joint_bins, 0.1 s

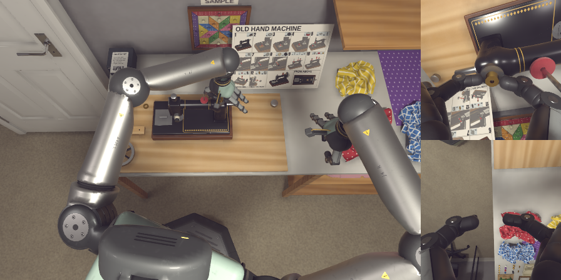R joints 142 33 -133 95 -77 40 113, 544 -270 378, 0 0 -100, 89 45 0, 30, tips 0 -25 129, 23 102 129, 0 23 131, -23 103 129. L joints 109 11 -119 66 -74 28 60, 645 113 218, 0 -1 -100, -11 99 -1, 20, tips 0 20 129, 23 -102 130, 0 -18 131, -23 -94 136. Torso joints 760. Base. Camera 154 -66 1199, 31 14 -94, 40 -92 -1

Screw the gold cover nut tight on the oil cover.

128 128 128 128 128 128 128 62 128 128 128 128 128 128 128 128 128 128 128 128 129 128 127 128 128 129 125 40 128 127 128 128 128 128 128 128 128 128 126 127 128 128 128 128
